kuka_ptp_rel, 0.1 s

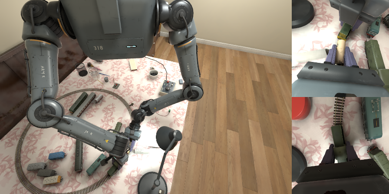R joints 59 4 -114 68 -62 -37 22, 421 -69 33, 23 -23 -95, -69 -72 0, 37. L joints 27 24 -111 87 43 -41 -129, 332 -3 32, 66 -34 -67, -45 -89 0, 28. Torso joints 644. Base. Camera 594 68 871, -61 7 -79, 10 100 1

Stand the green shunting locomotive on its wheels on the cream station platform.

R: PTP_REL {A1 -0.07, A2 -0.25, A3 -0.09, A4 -0.05, A5 -0.19, A6 -0.51, A7 0.41}
R: GRIP(0.0)
L: GRIP(0.0)
